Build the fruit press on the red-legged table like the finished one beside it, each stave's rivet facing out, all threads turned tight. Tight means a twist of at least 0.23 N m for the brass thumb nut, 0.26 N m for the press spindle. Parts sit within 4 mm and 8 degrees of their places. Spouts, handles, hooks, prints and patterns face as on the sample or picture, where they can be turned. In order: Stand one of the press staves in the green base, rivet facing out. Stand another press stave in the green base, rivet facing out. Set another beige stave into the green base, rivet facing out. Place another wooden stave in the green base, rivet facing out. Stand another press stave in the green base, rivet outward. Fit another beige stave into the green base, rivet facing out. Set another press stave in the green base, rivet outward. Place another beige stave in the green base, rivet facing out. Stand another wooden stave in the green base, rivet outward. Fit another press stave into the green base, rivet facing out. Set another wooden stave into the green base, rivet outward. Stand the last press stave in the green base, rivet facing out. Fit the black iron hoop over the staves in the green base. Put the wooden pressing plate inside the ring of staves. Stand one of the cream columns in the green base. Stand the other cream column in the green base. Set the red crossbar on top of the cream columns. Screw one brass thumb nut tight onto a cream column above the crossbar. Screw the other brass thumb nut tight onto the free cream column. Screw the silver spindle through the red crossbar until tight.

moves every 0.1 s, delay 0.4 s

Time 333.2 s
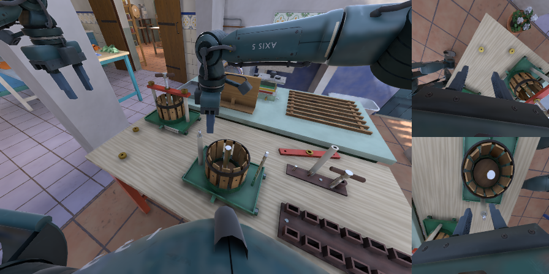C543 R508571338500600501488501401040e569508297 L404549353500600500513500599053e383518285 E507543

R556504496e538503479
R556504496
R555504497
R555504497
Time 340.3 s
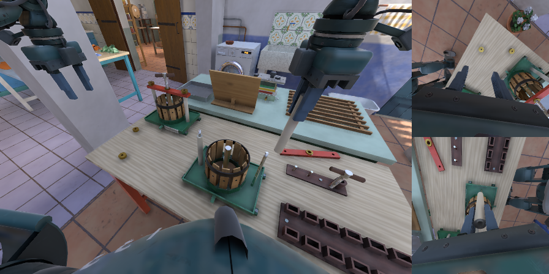C543 R550544313500600500488500401019e607497268 L404549353500600500513500599053e383518285 E507543

R495501500
R495500500501500500500
R495500500
R495500500
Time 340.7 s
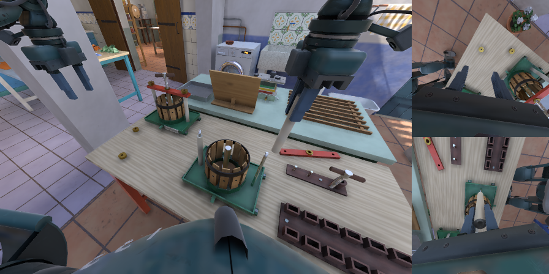C543 R548544313500600500488500401019e606497268 L404549353500600500513500599053e383518285 E507543

R495501501
R495500501
R495500500
R495501500
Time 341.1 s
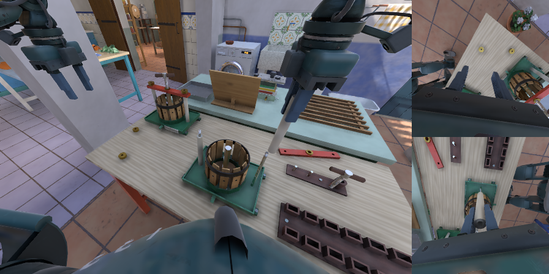C543 R545544313500600501488501401019e605496269 L404549353500600500513500599053e383518285 E507543

hold
R500501500
R501501500
R500503500
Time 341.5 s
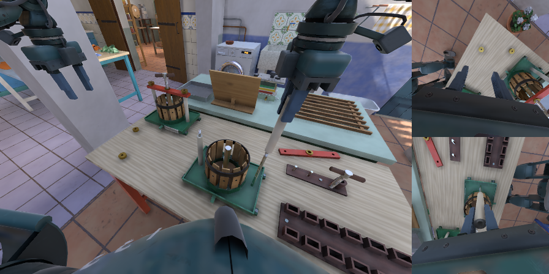C543 R544544313500600501488501401019e604496270 L404549353500600500513500599053e383518285 E507543

R500504500
R500505500
R500505500
R500506500
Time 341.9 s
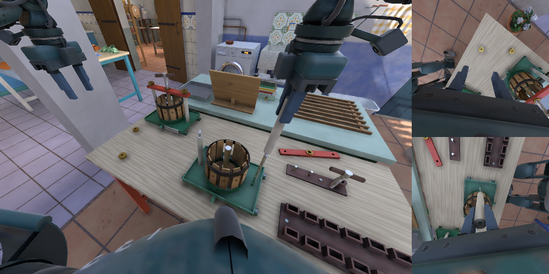C543 R543545313500600501488501401019e603496271 L404549353500600500513500599053e383518285 E507543

R500506500
R500505500
R500505500
R500505499e500499498
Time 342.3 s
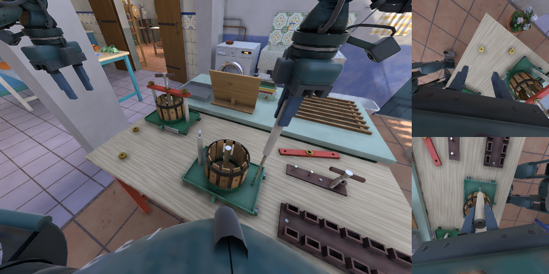C543 R543547313500600501488501401019e604497271 L404549353500600500513500599053e383518285 E507543

hold
R500500500
hold
hold
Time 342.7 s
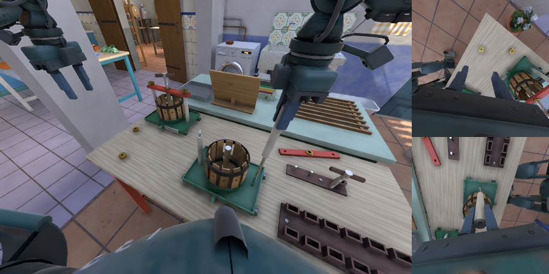C543 R543550313500600501488501401019e604498272 L404549353500600500513500599053e383518285 E507543

hold
hold
hold
R499500501
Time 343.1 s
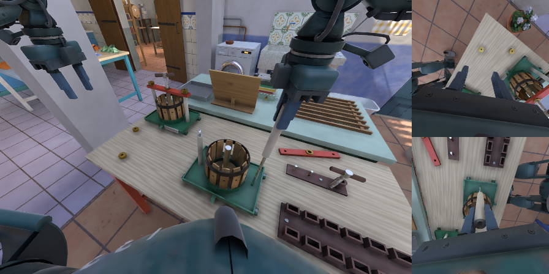C543 R543549313500600501488501401019e604497271 L404548353500600500513500599053e383518285 E507543

R499501501
hold
R501500499
R502499498
R502499498
hold
R500500500
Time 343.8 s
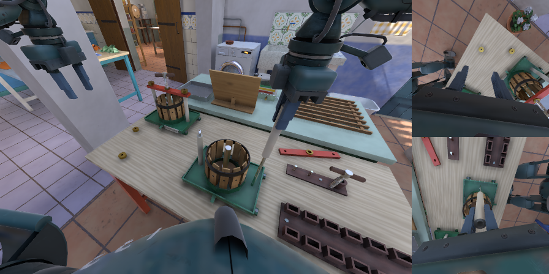C543 R543550313500600500488500401019e604497271 L404548353500600500513500599053e383518285 E507543

hold
R500500501
hold
hold
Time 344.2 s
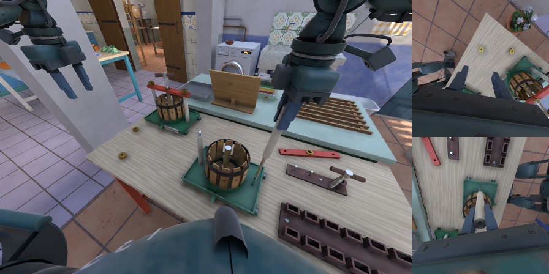C543 R543550313499600501488501401019e605497271 L404548353500600500513500599053e383518285 E507543

hold
R500500500
R500501500
hold
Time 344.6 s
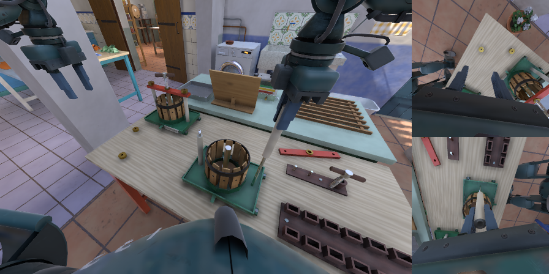C543 R543550313500600500488500401019e604497271 L404548353500600500513500599053e383518285 E507543

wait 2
R500512500
R500525499
R500534499
R500537500
R500538500
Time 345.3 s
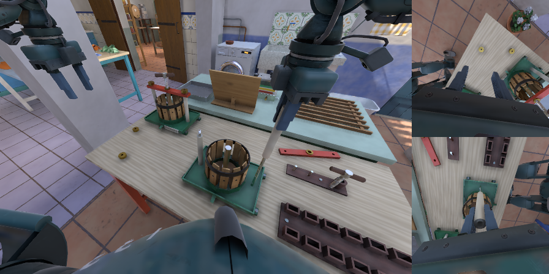C543 R543550313500600501488501401019e604497271 L404548353500600500513500599053e383518285 E507543

R500538500
R500538499
R500538499e500512509
R500537500e499512509
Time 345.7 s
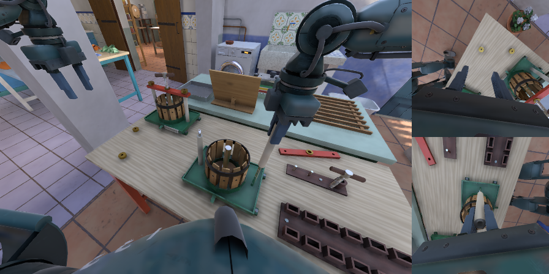C543 R543563313500600501488501401019e606502274 L404548353500600500513500599053e383518285 E507543

R500535499e498512509
R500525499
R499513499
R499505499
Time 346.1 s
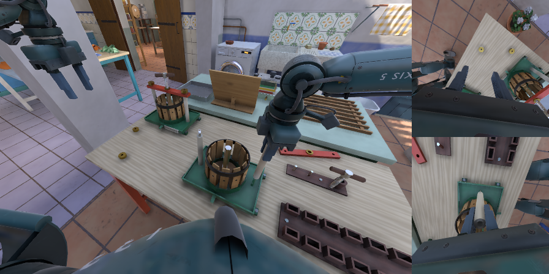C543 R543578313500600501488501401019e606508278 L404548353500600500513500599053e383518285 E507543

hold
hold
hold
R499500499
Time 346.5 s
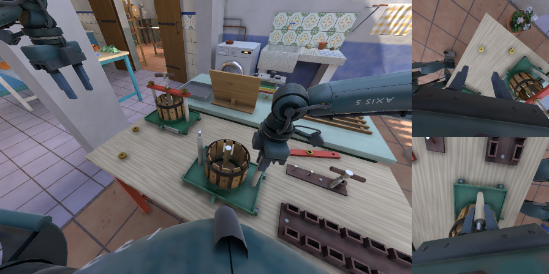C543 R543590313500600501488501401019e605512281 L404549353500600500513500599053e383518285 E507543

R499503499
R499505499
R499505499
R499505499
R499504499
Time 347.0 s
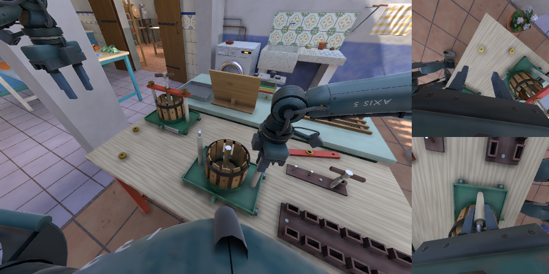C543 R543591313500600501488501401019e605513281 L404549353500600500513500599053e383518285 E507543

R500500500
hold
hold
hold
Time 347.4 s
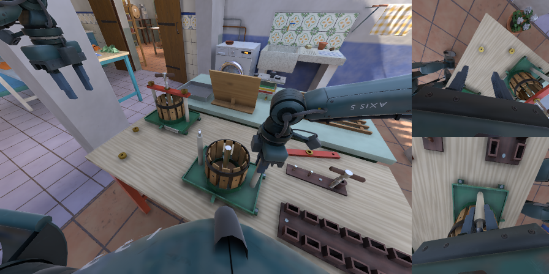C543 R543593314500600500488501401019e605513282 L404548353500600500513500599053e383518285 E507543

hold
hold
R499500499500500500521
hold
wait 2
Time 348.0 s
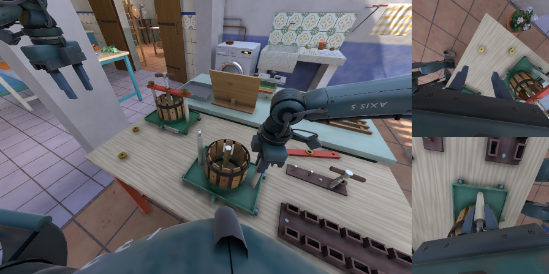C543 R543593313500600500488500401019e605513282 L404549353500600500513500599053e383518285 E507543

R500496501
R501485501
R501472500
R500459500
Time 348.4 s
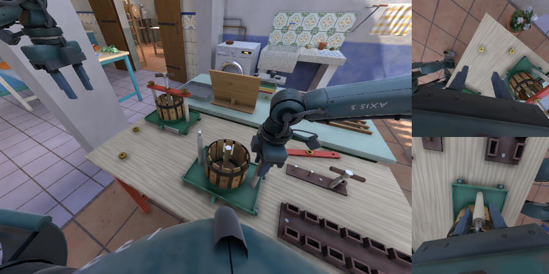C543 R543593313500600500488500401040e605513282 L404549353500600500513500599053e383518285 E507543

R500453501
R503457503e501483488
R509469506500500500504
R519486512
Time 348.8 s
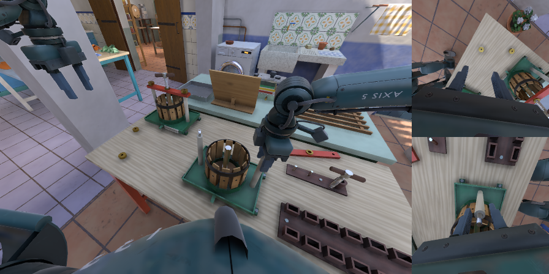C543 R543585313500600501488501401040e606511280 L404549353500600500513500599053e383518285 E507543

R529502518500500500504
R536516523
R538524525499499500505
R538527525
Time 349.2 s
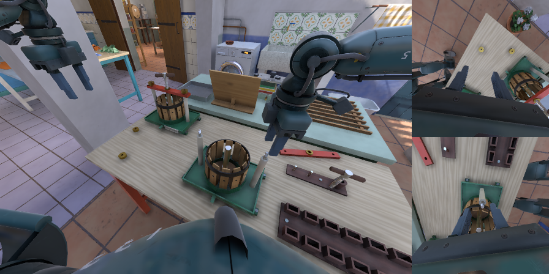C543 R546569315500600501488501401044e607505275 L404549353500600500513500599053e383518285 E507543

R538528525e509515498
R539528525
R539528525501499499500
R538527525
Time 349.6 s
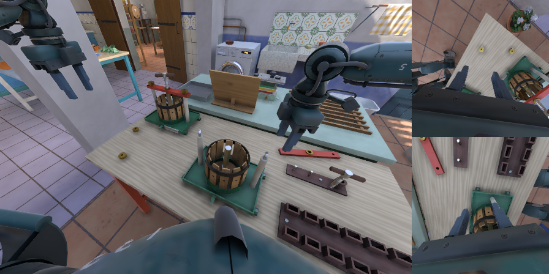C543 R561576324499600500488500401053e613511273 L404549353500600500513500599053e383518285 E507543

R538527525500499500500
R538528525
R538528525
R537527524
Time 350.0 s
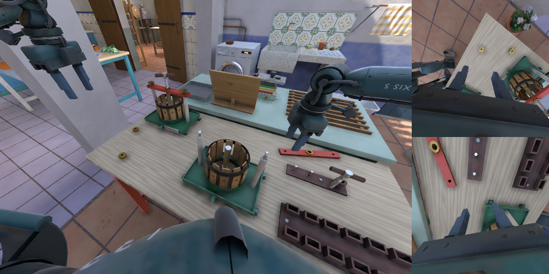C543 R577587335500600500489500401053e616518273 L404549353500600500513500599053e383518285 E507543

R537527524
R536527524500499500500
R533526522
R525523518
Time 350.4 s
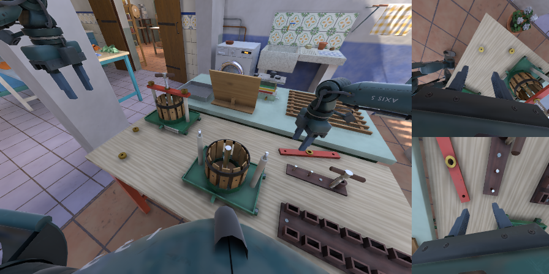C543 R594599345500600500490500401053e616526276 L404549353500600500513500599053e383518285 E507543

R517518513
R509514508
R505511504
R501508502
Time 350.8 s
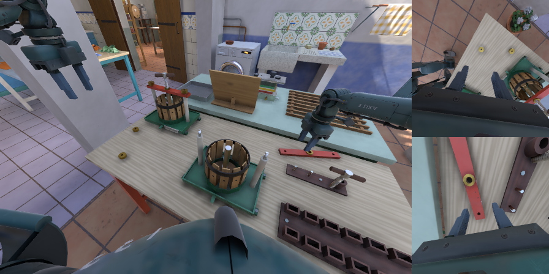C543 R608609354500600499491499400053e611535282 L404549353500600500513500599053e383518285 E507543

R500506501
hold
R500501500
hold
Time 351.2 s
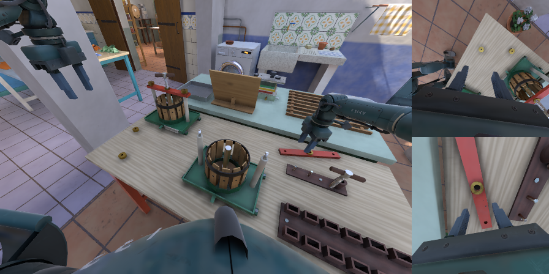C543 R613616357500600500491500400053e608541286 L404549353500600500513500599053e383518285 E507543

hold
R503508499
R505516497
R504522497
R503522498
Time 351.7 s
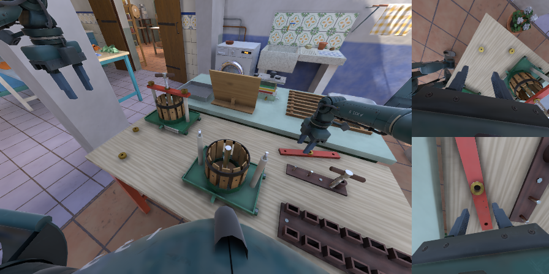C543 R613617358500600500491500400053e607542287 L404549353500600500513500599053e383518285 E507543

R501516500
R500508500
hold
R500501500
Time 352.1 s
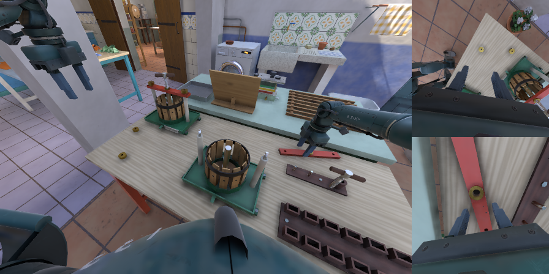C543 R615623357500600500491500400053e607545287 L404549353500600500513500599053e383518285 E507543

hold
R500501500500500500460
R500501500500500500460
R500501500500500500460
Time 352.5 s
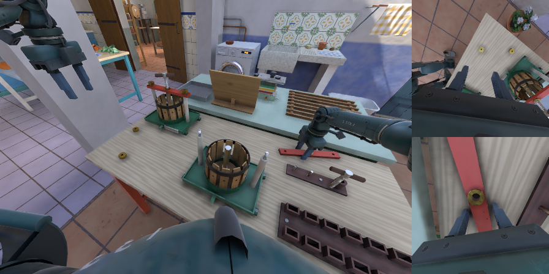C543 R615627357500600500491500400053e606548287 L404549353500600500513500599053e383518285 E507543

R500501499500500500460
R500501499500500500466
hold
R500495500
R500485500
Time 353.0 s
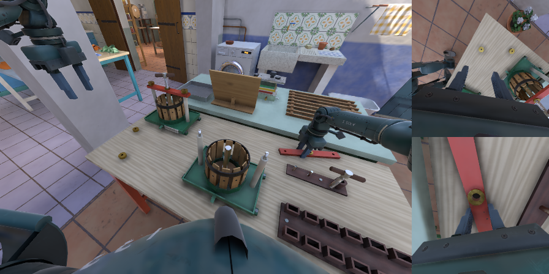C543 R615627357500600500491500400034e606548287 L404549353500600500513500599053e383518285 E507543

R494476500500501500500e504481499
R483473499500502500500e505478497
R471472498500503499500e504477496
R460472497500503499500
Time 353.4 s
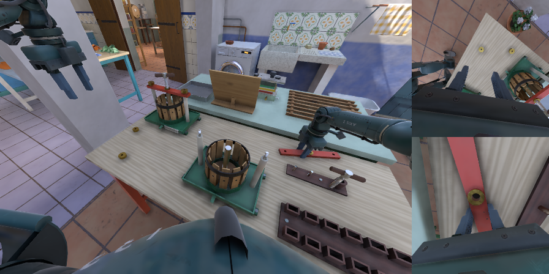C543 R615626356500600500491500400033e607547287 L404549353500600500513500599053e383518285 E507543

R453473496500504499500
R452473495500504500500
R452473495500505500500
R452473495500505500500
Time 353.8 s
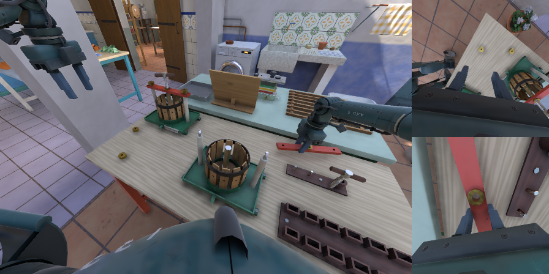C543 R606616356500600500487500401033e608539285 L404548353500600500513500599053e383518285 E507543

R451474495500505500500
R452474494500505500500e485481508
R452474492500506499500e483480508
R453474490500506499500e483481507
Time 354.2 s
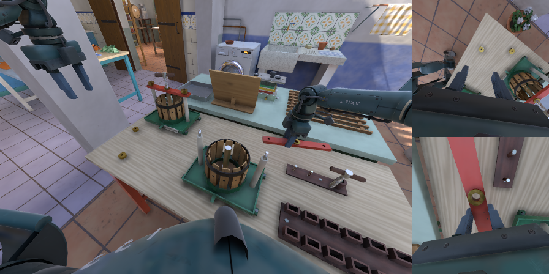C543 R585605354500600500480500402033e607531286 L404548353500600500513500599053e383518285 E507543

R453474487500506500500e483482506
R454473484500505500500e484481504
R455474482500505500500e483481504
R456474481500505500500e482481503
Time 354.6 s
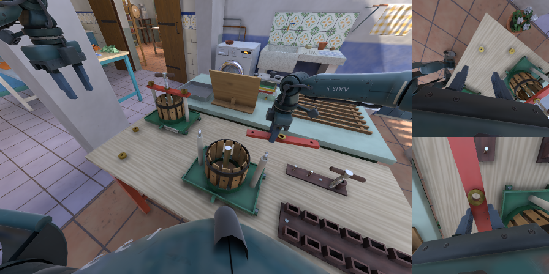C543 R567596352500600500473500404033e602523288 L404549353500600500513500599053e383518285 E507543

R456474480499505500500e480482503
R456474479499505499500e477482503
R456474479500505499500e475482503
R456475479500504500500e474482502
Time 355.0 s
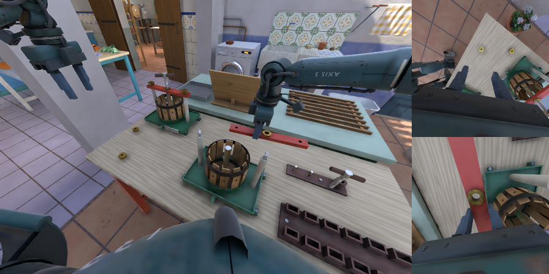C543 R545585345500600500464500407033e595516290 L404549353500600500513500599053e383518285 E507543

R459478481500504500500
R465483484
R475490489500502500500
R487498494
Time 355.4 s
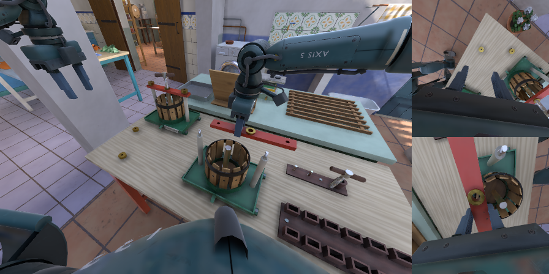C543 R526574336500600500457500410033e586508292 L404548353500600500513500599053e383518285 E507543

R495504498
R499505499
R500504499
R501502500
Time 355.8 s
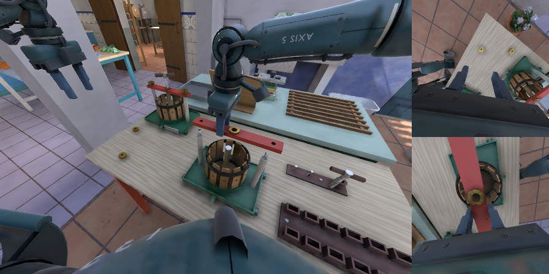C543 R514568331500600500454500411033e576503292 L404548353500600500513500599053e383518285 E507543

R501501500
R500500500499500499500
hold
hold
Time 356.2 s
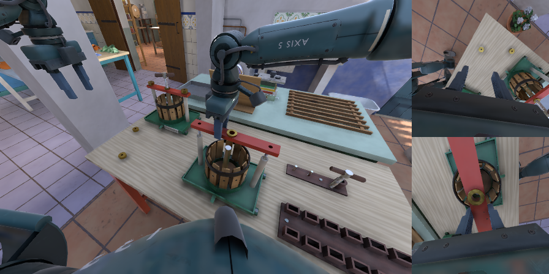C543 R512571330499600500453500412033e576504293 L404548353500600500513500599053e383518285 E507543

hold
hold
R500500500
R499502500499499499500
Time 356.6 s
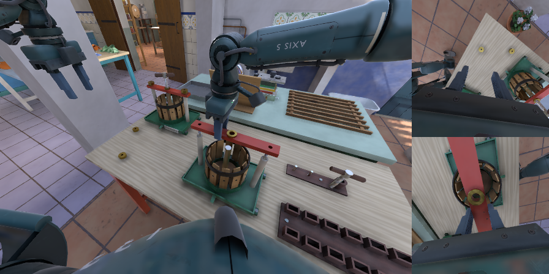C543 R512571330500600500453500412033e575504293 L404548353500600500513500599053e383518285 E507543

R499503500
R499503500
R500503500
R500504500
R500505500
R500505500
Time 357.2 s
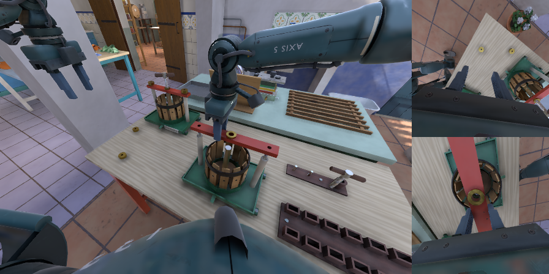C543 R512572330500600499454499411033e575505294 L404548353500600500513500599053e383518285 E507543

R501504499
R501504499
R500504499
R500504500
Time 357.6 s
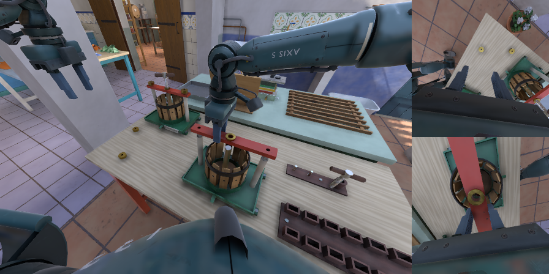C543 R512575330500600499454499411033e575506294 L404548353500600500513500599053e383518285 E507543

R500504500
R500505500
R500505500
R500504500
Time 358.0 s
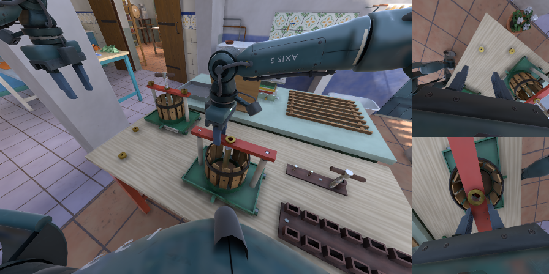C543 R512577330500600499454499411033e575507295 L404548353500600500513500599053e383518285 E507543

R500503499
R501502499
hold
R500499500499500499500
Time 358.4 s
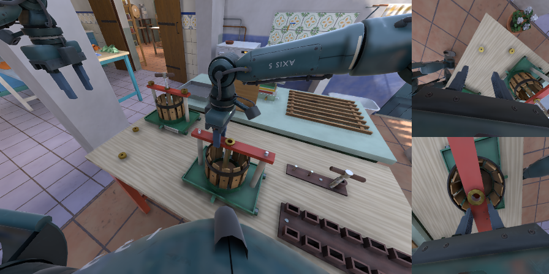C543 R512580330500600499454499411033e575508296 L404548353500600500513500599053e383518285 E507543

hold
hold
hold
hold
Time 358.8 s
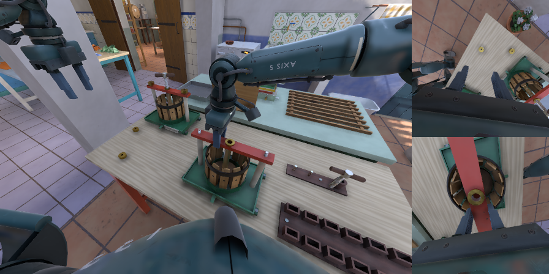C543 R512580330499600500454500411033e575508296 L404548353500600500513500599053e383518285 E507543

hold
R500500499500500499517
hold
hold
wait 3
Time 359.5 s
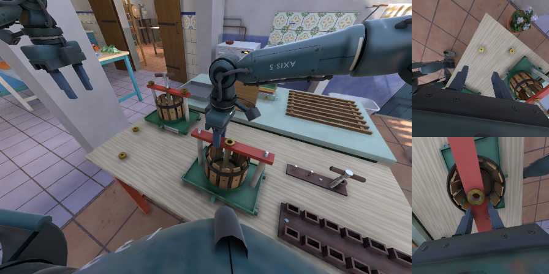C543 R512580330499600500454500411034e575508296 L404548353500600500513500599053e383518285 E507543

R501494500 L500507500
R501484500 L500520500
R504479500 L499535499
R511481499500499500500 L498547499
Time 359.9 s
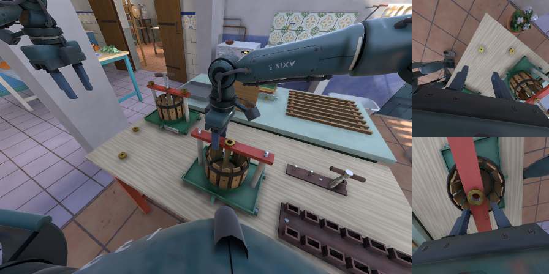C543 R512580330500600500454500411050e575508296 L404548353500600500513500599053e383518285 E507543

R525485498500497500497 L499554499
R539488496500495500500 L499555498
R548489494500494500496 L499555498
R551490494500493500500 L499556498e496513497
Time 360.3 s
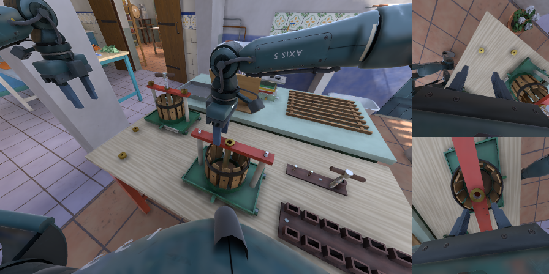C543 R513574330500600500454500411050e576506294 L404559353500600500513500599053e381522284 E507543

R552491494500493499500 L499556499e498510499
R552491494499492499500 L499554499
R552491493499492500500e535504472 L500551499
R552491494500492500500e533505471 L500546499
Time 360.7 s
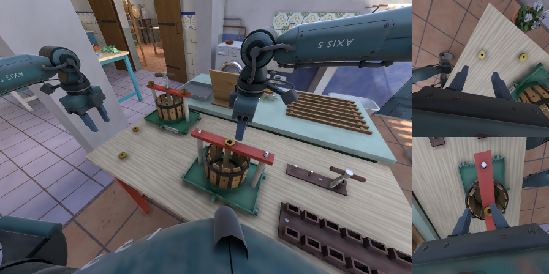C543 R530569328500600500461500408044e589505288 L403583352500600500513500599053e378530282 E507543

R552491494500492499500e531507471 L500537499
R552491494500492499500e528510472 L499527499
R551492493500493500500e525511471 L499518500
R549492494500494500500 L500510500
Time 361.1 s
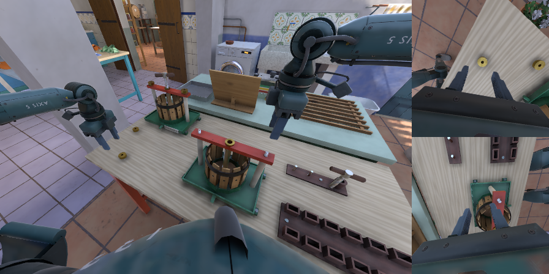C543 R552565325500600500472500404044e605506277 L403605352500600500512500599053e378535283 E507543

R542494495500495499500 L500505500
R533497496500497499500 L500503500
R522501497500498499500
R511505498
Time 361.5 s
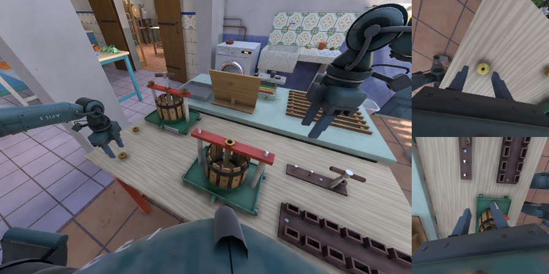C543 R574561322499600500483500401044e618510264 L403616352500600500512500599053e379538285 E507543

R504507499 L500500500
R501507500
R500505500
R500503500
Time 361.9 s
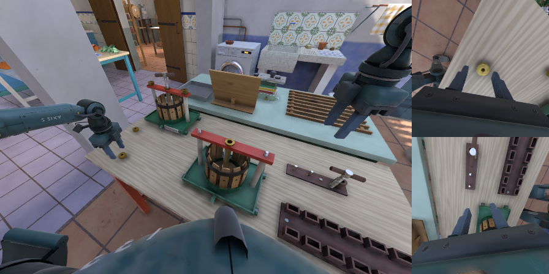C543 R586560320500600501487501401044e624514257 L403617352500600500512500599053e379538285 E507543

hold
hold
hold
R500495501
